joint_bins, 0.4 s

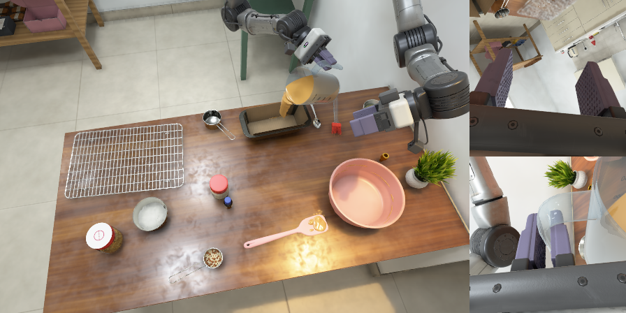R joints -5 -5 -47 120 -2 -40 -125, 361 148 270, 67 72 -17, 26 -45 -86, 10. L joints 46 24 -18 79 83 -92 79, 623 193 346, 10 -80 -59, 76 -33 57, 70. Torso joints 438. Base. Camera 1028 -41 896, -45 -7 -89, -14 99 -1

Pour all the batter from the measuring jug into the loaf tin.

129 133 137 130 152 135 135 0 128 128 128 128 128 128 128 190 128 128 128 128
